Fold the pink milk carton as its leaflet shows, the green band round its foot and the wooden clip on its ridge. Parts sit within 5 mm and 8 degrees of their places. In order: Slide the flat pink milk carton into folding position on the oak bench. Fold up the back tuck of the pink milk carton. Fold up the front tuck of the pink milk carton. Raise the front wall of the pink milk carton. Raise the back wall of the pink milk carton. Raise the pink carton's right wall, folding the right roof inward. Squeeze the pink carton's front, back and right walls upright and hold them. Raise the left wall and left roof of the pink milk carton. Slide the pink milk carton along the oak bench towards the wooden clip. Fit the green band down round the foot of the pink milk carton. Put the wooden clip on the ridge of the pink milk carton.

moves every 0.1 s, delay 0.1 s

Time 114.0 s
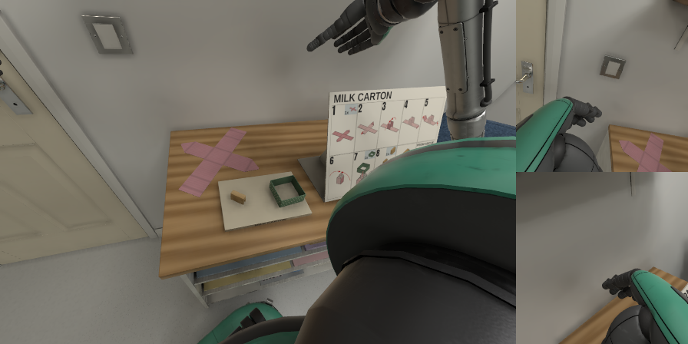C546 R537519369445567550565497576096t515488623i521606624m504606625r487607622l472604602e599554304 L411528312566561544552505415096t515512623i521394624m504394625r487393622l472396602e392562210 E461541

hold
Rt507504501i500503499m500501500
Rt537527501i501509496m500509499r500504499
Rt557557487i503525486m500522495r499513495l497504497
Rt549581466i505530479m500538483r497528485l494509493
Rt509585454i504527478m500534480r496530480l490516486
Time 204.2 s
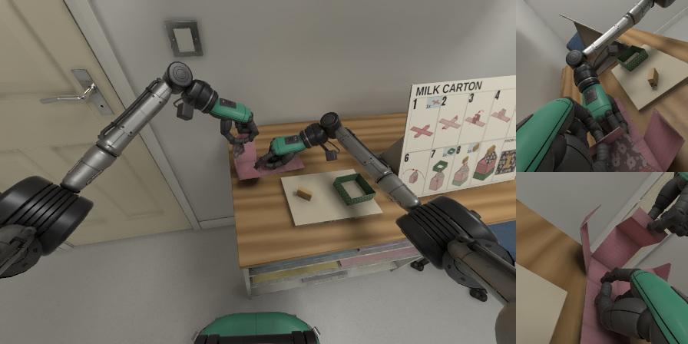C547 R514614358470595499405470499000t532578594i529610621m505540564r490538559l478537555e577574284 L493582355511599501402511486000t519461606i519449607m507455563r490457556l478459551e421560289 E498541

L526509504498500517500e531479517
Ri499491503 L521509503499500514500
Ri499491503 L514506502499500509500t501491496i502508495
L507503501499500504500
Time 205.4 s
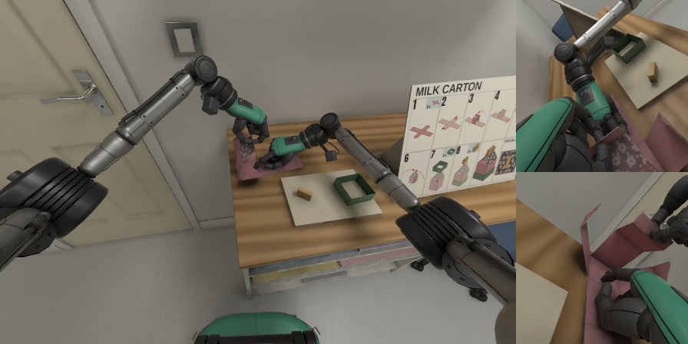C547 R514614358470595499405470499000t532578594i529611621m505540564r490538559l478537555e577574284 L494582355509600501401509486000t519461606i519448608m507455563r490457556l478459551e419561288 E498541

L474498497502500483500
L474501498502500483500
Ri498487504 L474502498502500483500
L476503499502500483500
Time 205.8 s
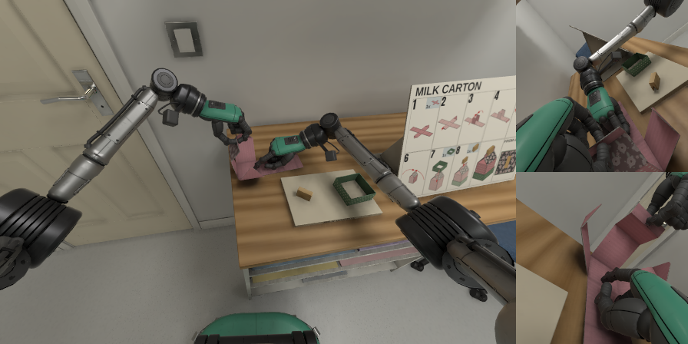C547 R514614358470595499405470499000t532578594i528611621m505540564r490538559l478537555e576574284 L484581353532595505406533487000t519461606i519448608m507455563r490457556l478459551e409568279 E498541

L480504499502500484500
R502508501 L485504500501500488500
L490504501501500492500t501493497i502507496
Ri499486504 L495502501500500496500t500498499i500502499
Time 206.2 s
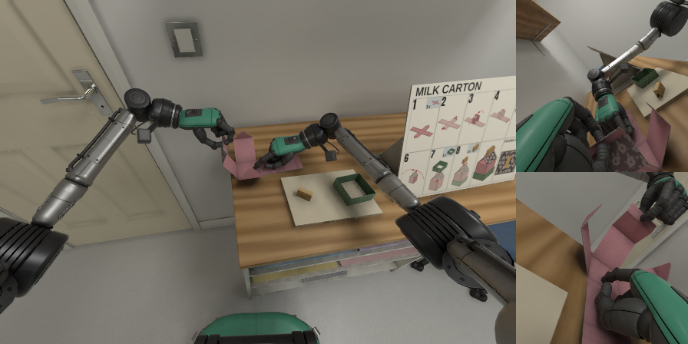C547 R514614358470595499405470499000t532578594i528611621m505540564r490538559l478537555e577574284 L477582353550586507415551488000t519461606i520448608m507455563r490457556l478459551e407573273 E498541

L499502501t499501500i498500500
Lt500501500i497499500
Ri498486505 Lt500502500i499498500
Lt500503500i500497500
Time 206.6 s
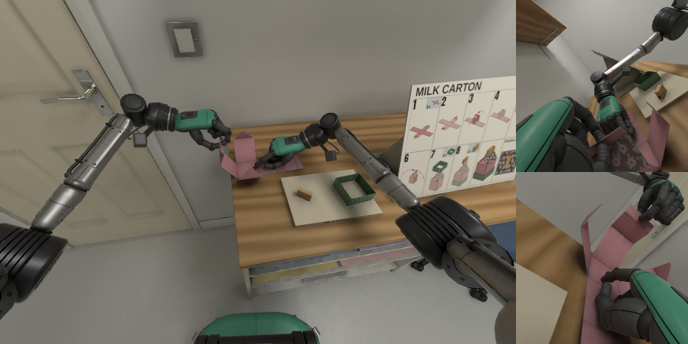C547 R514614358470595499405470499000t532578594i529611621m505540564r490538559l478537555e576574284 L476582353552585507416553488000t519462607i519447609m507455563r490457556l478459551e407574272 E498541

Ri498485505 Lt500506500i499493499m500501502r500501501l500501501
Ri499486504 Lt499510500i498488499m500501505r500501502l501502503
Lt499508499i499489499m500502507r500502506l501502505
Lt499505500i499493500m500501507r500501504
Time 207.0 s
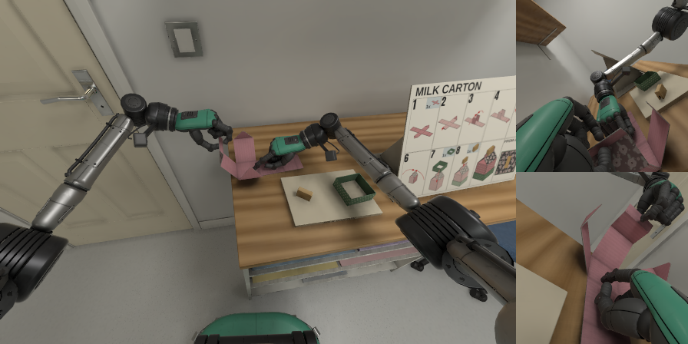C547 R514614358470595499405470499000t532578594i529611621m505540564r490538559l478537555e576574284 L476582353552585507416553488009t518470607i518437608m507456566r490458558l479460553e407574273 E498541

Ri498485504 Lt499502500m500500506r500503504
Lr500502504l500500502
hold
Ll500500502
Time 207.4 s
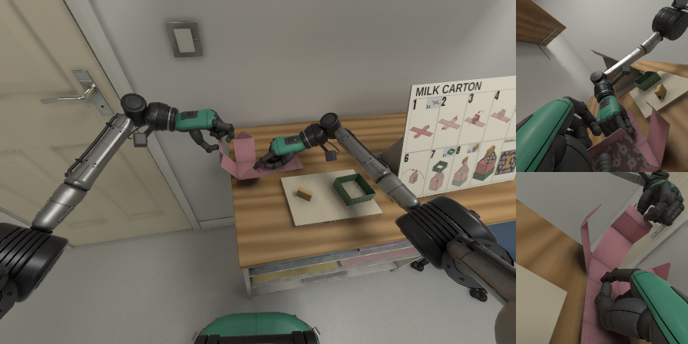C547 R514614358470595499405470499000t532578594i529610621m505540564r490538559l478537555e576574284 L476582353552585507416553488014t517473606i517433608m507457573r490461564l479461557e407574273 E498541

Lr500499501l500500502
Lm500500501r500499501
Ri498485504 L500499501t500503500i500497500r500499501
L496493500t499508501i499492500
L492488500t498512504i498487504
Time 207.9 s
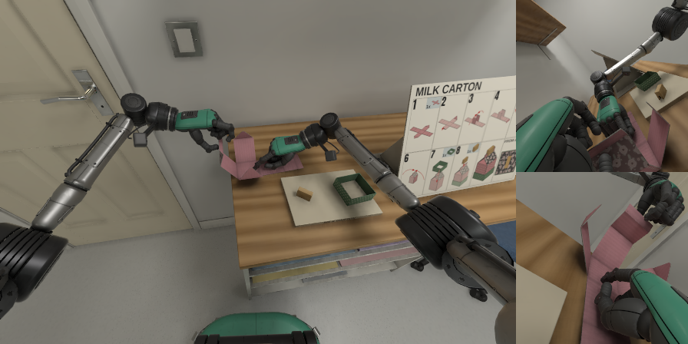C547 R514614358470595499405470499000t532578594i529610621m505540564r490538559l478537555e576574284 L476581353552585507416553488019t517477607i517429608m507457574r490460566l478461559e406573273 E498541

L493490500t497515511i498484512
Lt499514515i499483517
Lt500516513i500487512
Ri499485504 Lt500518506i500485503
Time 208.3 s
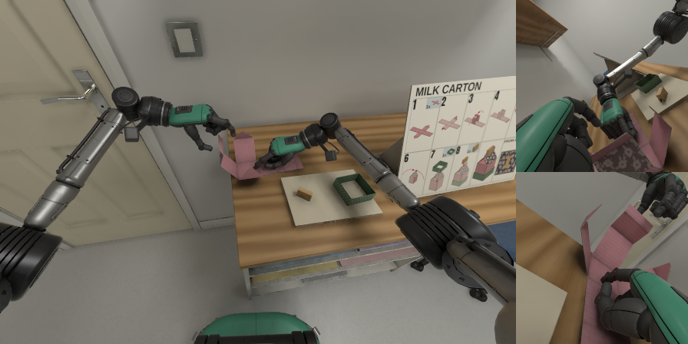C547 R514614358470595499405470499000t532578594i529610621m505540564r490538559l478537555e576574284 L474578352552585507416553488050t515496623i515407625m507457574r490460566l478461559e405572273 E498541

L500500501t502515501i501488499
L494494500498499499500t500508499
L486486500496498498500t499504499i500497499e490492499
Ri498484504 L482488501492495497500t499502499
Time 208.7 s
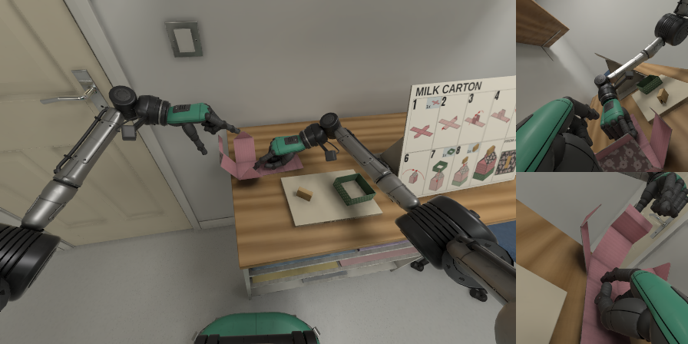C547 R514614358470595499405470499000t532578594i529610621m505540564r490538559l478537555e576574284 L471576352553584506417554485070t515511624i515396624m507457574r490460566l478461559e404571272 E498541

L484497501487493496500
L486504501485491496500
L486506502485491496500t500501500
L486507502485491496500
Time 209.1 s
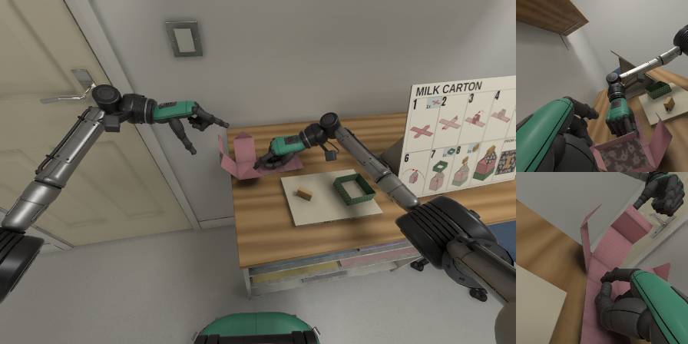C547 R514614358470595499405470499000t532578594i529610621m505540564r490538559l478537555e576574284 L465575352558581496423553465072t515512623i515394624m507457574r490460566l478461559e400570270 E498541

Ri498485505 L487507501485491496500
L486507501485491496500
L486507502485491495500
L486506502485491495500
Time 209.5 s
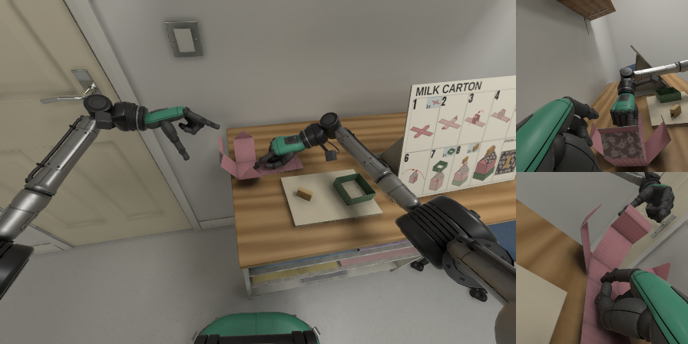C547 R514614358470595499405470499000t532578594i529610622m505540564r490538559l478537555e576574284 L459578352565575487432549445072t515512623i515394624m507457574r490460566l478461559e398571267 E498541

Ri498485504 L486507501485491496500
L489509502485492496500
L493511503485492495500
Ri498485504 L499515505484491495500
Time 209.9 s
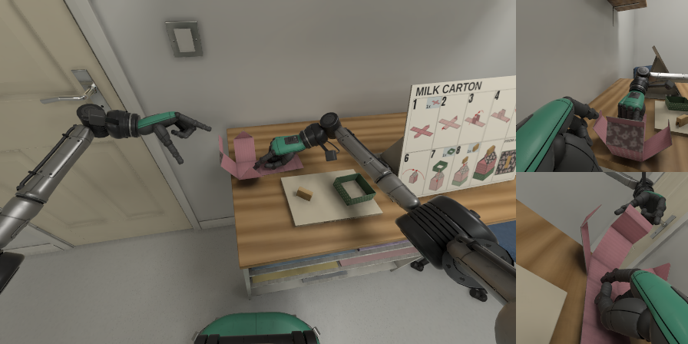C547 R514614358470595499405470499000t532578594i529610621m505540564r490538559l478537555e577574284 L455581352572567479443539428072t515512623i515394624m507457574r490460566l478461559e397572264 E498541

L504518506484491496500
L507519507485491496500
L507519507486491496500
Ri499484504 L506519507485491496500
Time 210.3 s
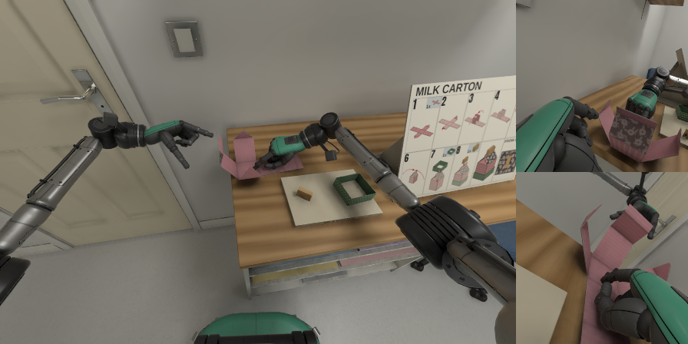C547 R514614358470595499405470499000t532578594i529610621m505540564r490538559l478537555e576574284 L457588354579557475456524414072t515512623i515394624m507457574r490460566l478461559e398574263 E498541

L506519507485491496500
L507519507485491496500e502502499
L507518506486491496500
L505515505489493497500
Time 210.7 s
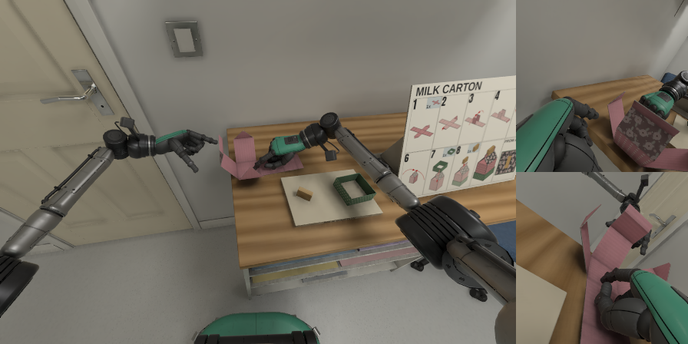C547 R514614358470595499405470499000t532578594i529610621m505540564r490538559l478537555e576574284 L460595357585546475468507405072t515512623i515394624m507457574r490460566l478461559e399576263 E498541

Ri498485504 L504511504492495498500
L502506503495497499500
hold
hold
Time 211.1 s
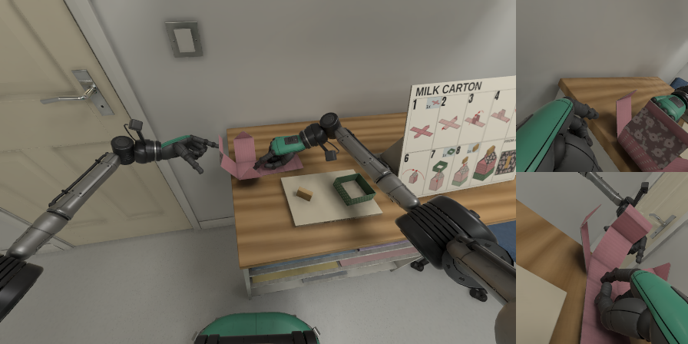C547 R514614358470595499405470499000t532578594i529610621m505540564r490538559l478537555e576574284 L461598357587542475473500404072t515512623i515394624m507457574r490460566l478461559e400577263 E498541

hold
L511505499
L523509497
L533512496
L536511497
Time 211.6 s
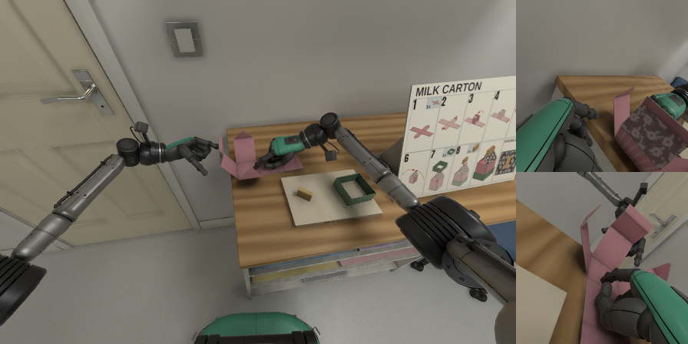C547 R514614358470595499405470499000t532578594i529610621m505540564r490538559l478537555e577574284 L467600356587542475473500404072t515512623i515394624m507457574r490460566l478461559e403579263 E498541

L534508498500499501500
L528504498
L521502494500500500500
L516501489
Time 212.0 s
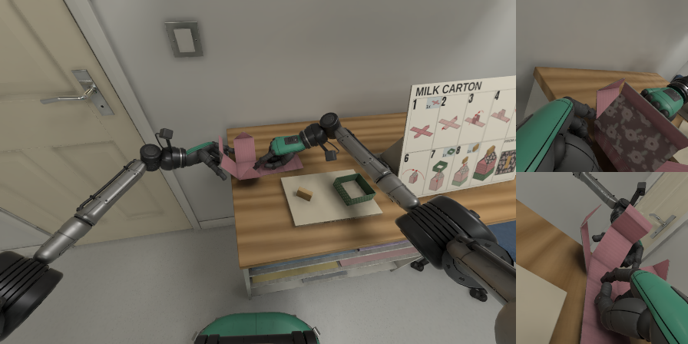C547 R514614358470595499405470499000t532578594i529610621m505540564r490538559l478537555e576574284 L480603355587543476474500404072t515512623i515394624m507457574r490460566l478461559e406581263 E498541

L513501486500499500500e493501491
L511500487500497500500e490500490
Ri498485504 L507501492500492500500m499500500
L505501496500487500500i501502501
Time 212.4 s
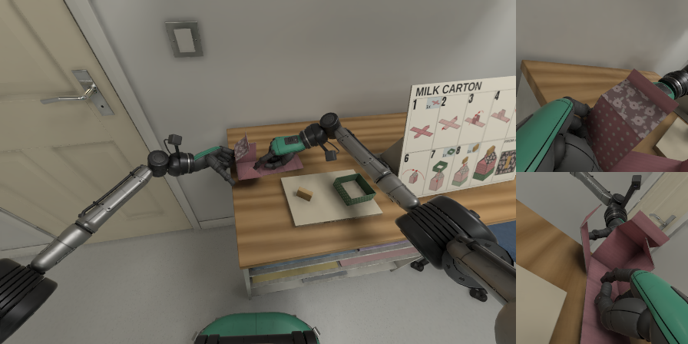C547 R514614358470595499405470499000t532578594i529610621m505540564r490538559l478537555e577574284 L485603350588542479477500403073t515512623i514392623m507456574r490460566l478461559e402581259 E498541

L503501497499483501500
Ri497485504 L501500499499482501500t500497501
R502508500 L500498502500482500500t500492502
L501496505501483500500t500488501
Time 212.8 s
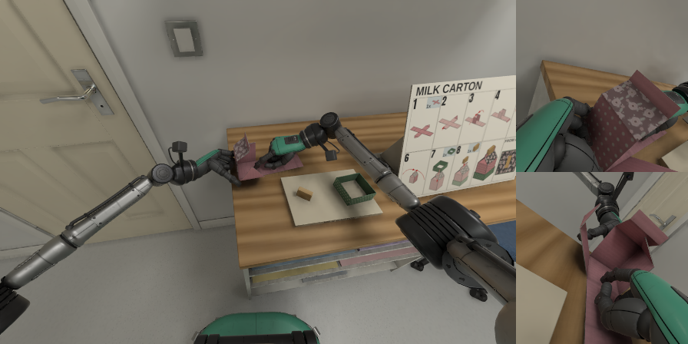C547 R514614358470595499405470498000t532578594i529610621m505540564r490538559l478537555e576574284 L485603350590543500500499400071t515511623i516393623m506457574r490460566l478461559e396579254 E498541

L502495507501487500500t500488500
L501495507500490499500t500499500i500502501
L500497505500492500500i500503501m501500498r500500499l501500499
L499499503500494500500t500499501i499507502m501500497r500500498l501500498
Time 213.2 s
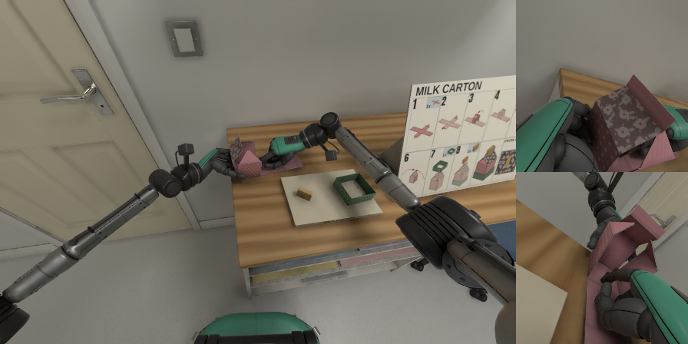C547 R514614358470595499405470498000t532578594i529610621m505540564r490538559l478537555e577574284 L486601353589542516518500402061t515502625i515395624m506457574r490460566l478461559e400585250 E498541

Lr500500497
L500500501500499500500i500504501m500500498l500499498
Lm500500498
Lr500499499
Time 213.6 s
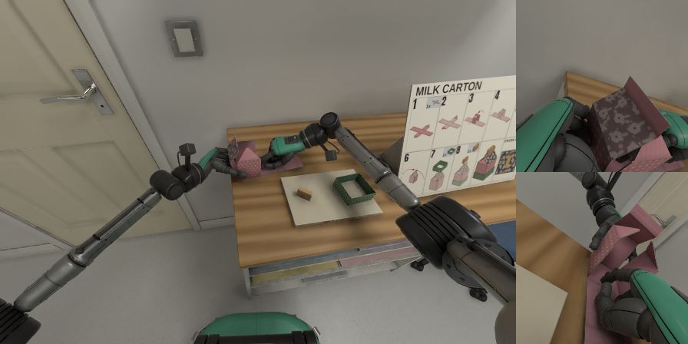C547 R514614358470595499405470498000t532578594i529610621m505540564r490538559l478537555e577574284 L485600353588542520522500402056t515500625i515402626m507456571r490460563l479460557e402587249 E498541

Ri497486504
L501501501
hold
hold
hold
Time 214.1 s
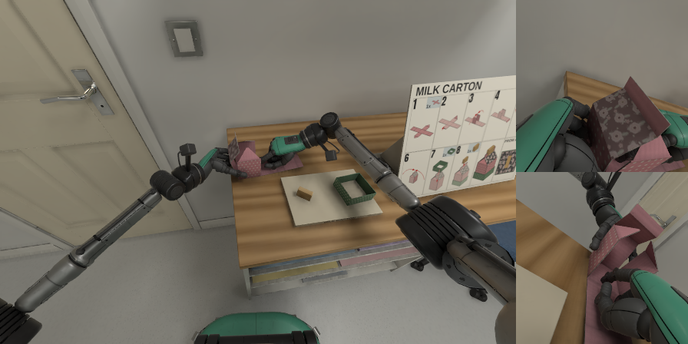C547 R514614358470595499405470498000t532578594i529610621m505540564r490538559l478537555e577574284 L486600353588542520522500402056t515500625i515402626m507456570r490459562l479460556e402587249 E498541

hold
hold
hold
Ri498486504
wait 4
L501501502500499500500t500498500i500502501
Ri498486505 L501501502500497500500m500500499r500500499l500500499
L502501501499497500500
L501501501499497500500m500500499
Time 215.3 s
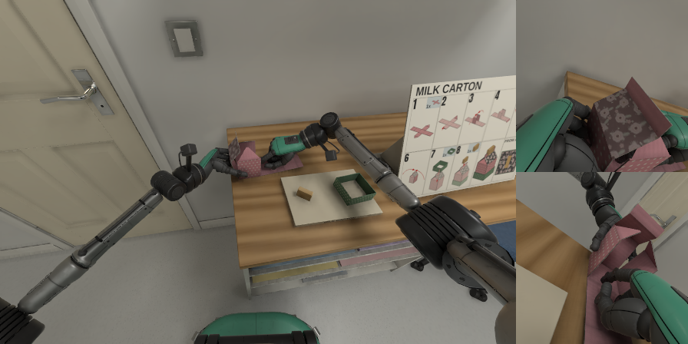C547 R514614358470595499405470498000t532578594i529610622m505540564r490538559l478537555e577574284 L486601353588542522524500403054t515499625i515403626m507456569r490459562l479460556e404589247 E498541

Ri498485504 L501501501500498500500
L500501501m500500499r500500499
hold
Ri498487504
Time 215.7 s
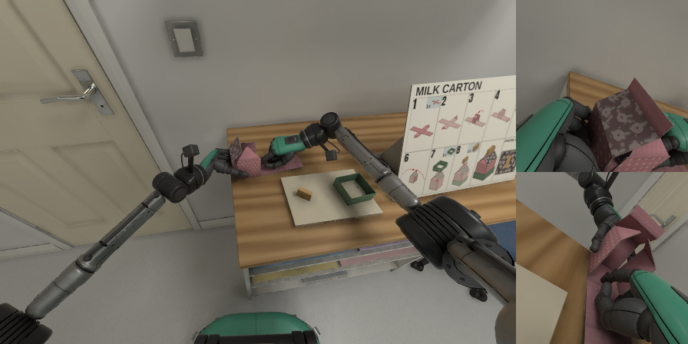C547 R514614358470595499405470498000t532578594i529610622m505540564r490538559l478537555e577574284 L486601353588542524526500404054t515498625i515403626m507456568r490459561l478460555e405590247 E498541

hold
hold
Ri498487503
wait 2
Ri497486504 Lt500497500i500502500l500500499
Lm500499499r499499499
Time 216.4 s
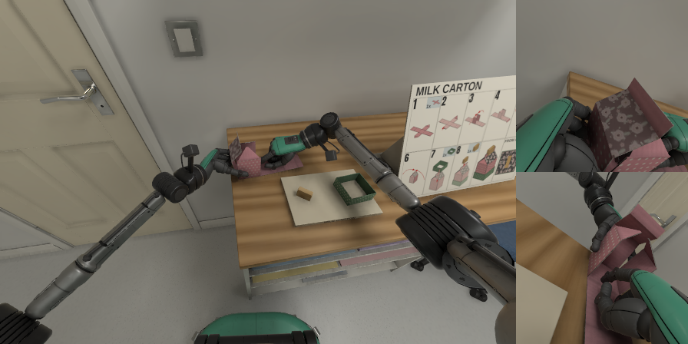C547 R514614358470595499405470498000t532578594i529610621m505540564r490538559l478537555e577574284 L486601353587542524526500404053t515498625i515404627m507456568r490459561l478460555e405590247 E498541

Lt500497500i500502500m500499498r499499498l500499498
Lt500497500i500502500
Lt500496500i500503500
Lm500500499
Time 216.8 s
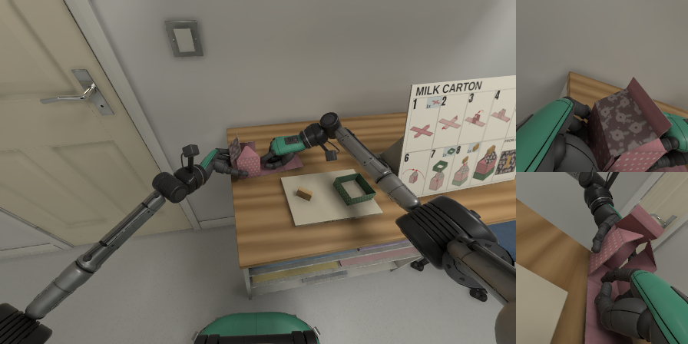C547 R514614358470595499405470498000t532578594i529610621m505540564r490538559l478537555e577574284 L486601353587542524526500404049t515495625i515407627m507455566r490458559l478459553e405590247 E498541

Lt500497500i500502500
Ri498485505 Lt500496500i500502500
hold
Li500502500
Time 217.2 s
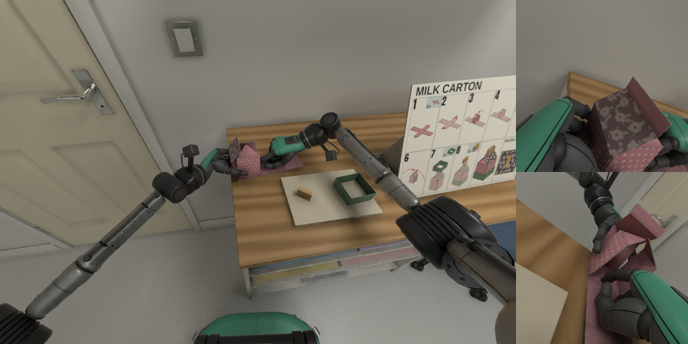C547 R514614358470595499405470498000t532578594i529610621m505540564r490538559l478537555e577574284 L486601353587542524526500404045t515493625i515410627m507455566r490458559l478459553e405590247 E498541

Ri498485504 Lt500496500i500502500r500500499
hold
hold
Lt501497499i500501500
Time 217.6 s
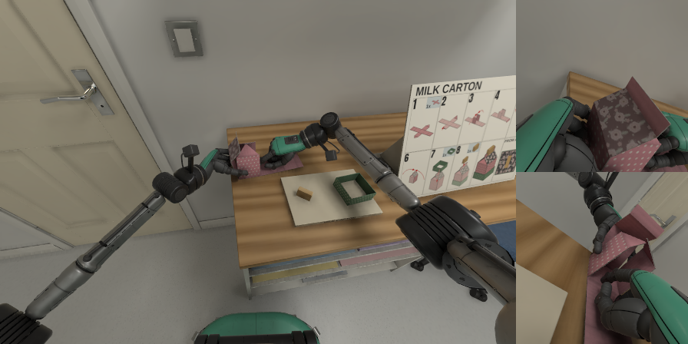C547 R514614358470595499405470498000t532578594i529610621m505540564r490538559l478537555e577574284 L486601353587542524526500404044t515492625i515411626m507455566r490458558l478459553e405590247 E498541

hold
L501500501t500498499
L502500499
hold
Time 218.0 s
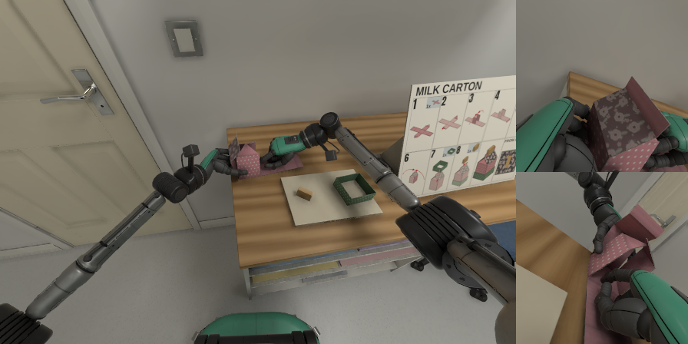C547 R514614358470595499405470498000t532578594i529610621m505540564r490538559l478537555e577574284 L486601353587542524526500404042t515490624i515412626m507455566r490458558l478459553e405590246 E498541

L502501500
L503501501
L503500501
L503500501r500500501
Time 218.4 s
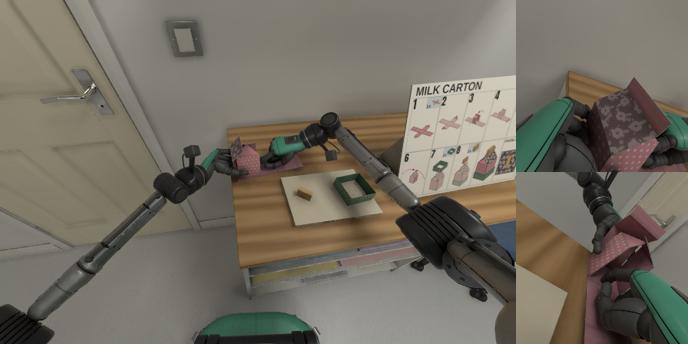C547 R514614358470595499405470498000t532578594i529610621m505540564r490538559l478537555e577574284 L487601353587542524526500404042t515490624i515411626m507455566r490458558l478459553e406590246 E498541

hold
hold
L501501501
Lm500500501
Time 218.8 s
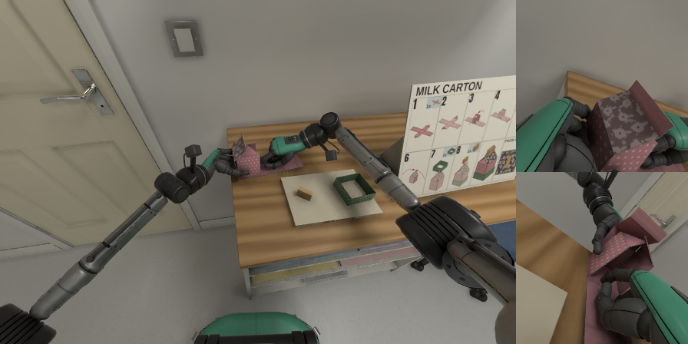C547 R514614358470595499405470498000t532578594i529610621m505540564r490538559l478537555e577574284 L487601353588542524526500404042t515490624i515411626m507455566r490458559l478459553e406591247 E498541

hold
hold
R502503500
R502497500 Ll501501501
R502494501i498487503 Lt500501500i500500499
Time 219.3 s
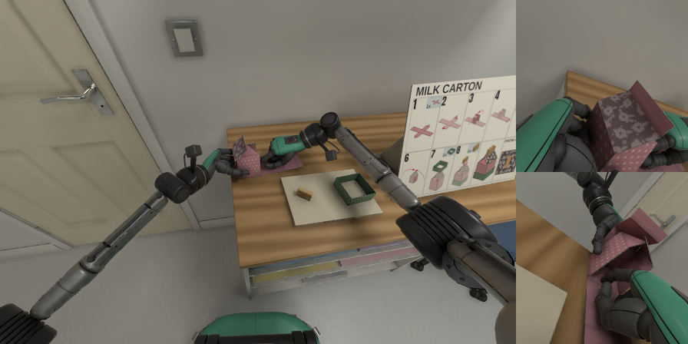C547 R514613358470595499405470499000t532578594i528608622m505540564r490538559l478537555e577573284 L488601353588542524526500404042t515490624i515411626m507456566r490458559l478459553e407591246 E498541

R502494501
R503494504501498497500i499492502 Lt500500499
R506494507501495497500i499494501 Lt500498497i500501501m500501501r500500501
R515494510500494497500i501503499
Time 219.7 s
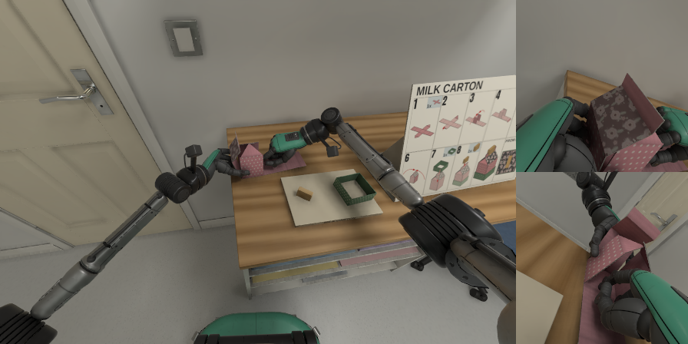C548 R515610359473596499404473497000t532578594i527596625m505540564r490538559l478537555e576571286 L488601353587542524526500404043t515491623i515411625m507456567r490459559l479460554e406591246 E498541

R526496511500496498500i502512497 Lt500500498i500501500m500500501l500500501
R532499510500498499500i502513497 Lt500500499i500502500
R532503508i501509498
R522507505 Lt500499499
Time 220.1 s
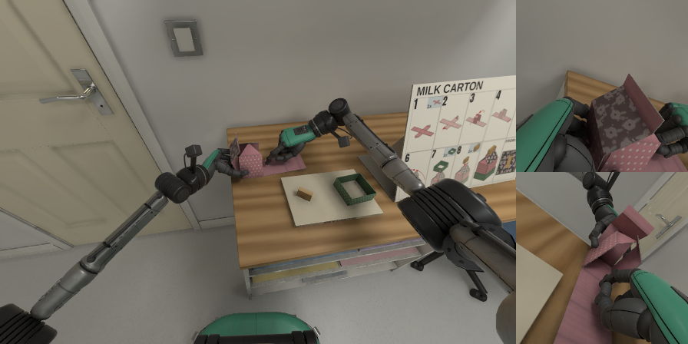C548 R526609362475597498403475492000t532578594i528607622m505540564r490538559l478537555e576566289 L488601353587542524526500404042t515490621i515411626m507456568r490459560l478460555e406591246 E498541

R511509503i500502499 Lt500500499i500500499m500500501r500500501
R503509501 Lt500501499i500499500l501500501
R501507500 Lt500501499m500501502r500501502
R501505500 Lt500500498m500501502l501501502
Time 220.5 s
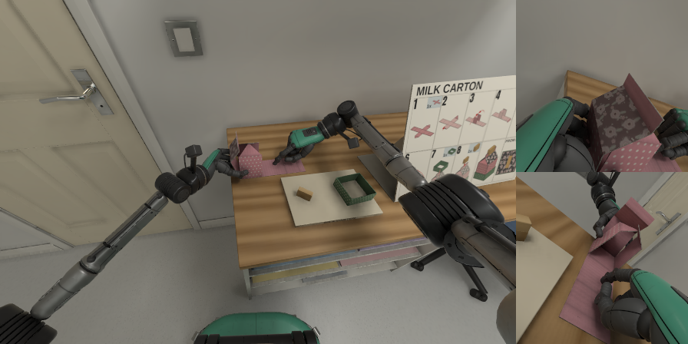C548 R531613364475597498403475492000t532578594i529611621m505540564r490538559l478537555e576566289 L488601353587542524526500404043t515491619i515410626m507456569r490459561l479460555e406591246 E498541

Ri500498501 Lm500500502r500500502
R500498499 Lm500500502r500500502
R499491499i500496502 Ll500500501
R499481500i500496502 Lm500500502l500500501
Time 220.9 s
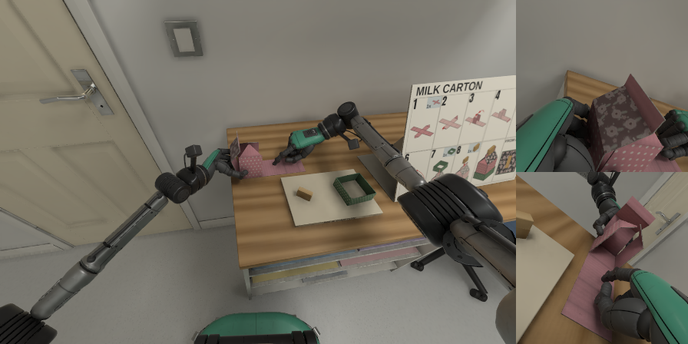C548 R531612363475597498404475492000t532578594i529611621m505540564r490538559l478537555e576566289 L488601353587542524526500404043t515491618i515410626m507457571r490459564l479461557e406591246 E498541

R500473500i500499500 Li500500499r500500501
R500475500
R500482499i500501499 Ll500500501
R500490500
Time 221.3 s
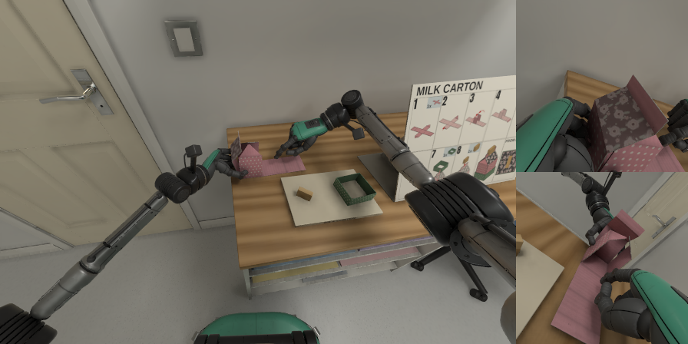C548 R531603364476597498403476492000t532578594i529609621m505540564r490538559l478537555e578564289 L488601353587542524526500404043t515491618i515410625m507457573r490459565l479461558e406591246 E498541

hold
Lt500501500
hold
hold
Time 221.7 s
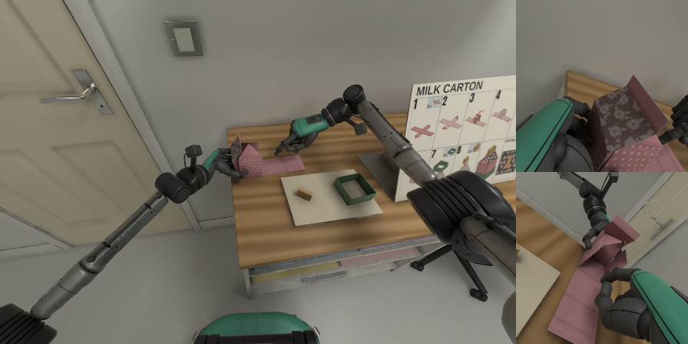C548 R531601364476597498403476492000t532578594i529609621m505540564r490538559l478537555e578563289 L488601353587542524526500404044t516492618i515410625m507457573r490459565l478461559e406591246 E498541

Lm500500501
hold
L500499499
hold
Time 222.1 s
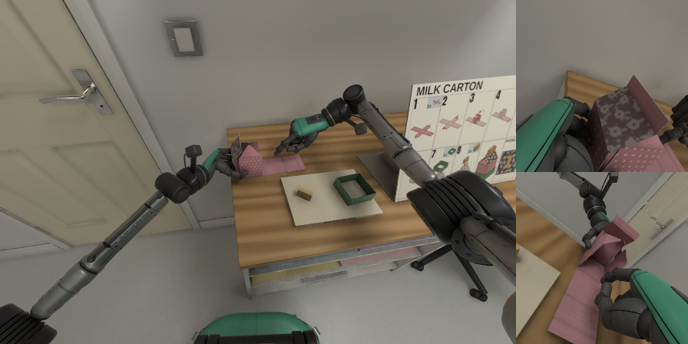C548 R531601364476597498403476492000t532578594i529609621m505540564r490538559l478537555e578563289 L488601353587542524526500404044t515492618i515410625m507457573r490459565l478461559e406591246 E498541

L500500499
hold
hold
Rt500498501
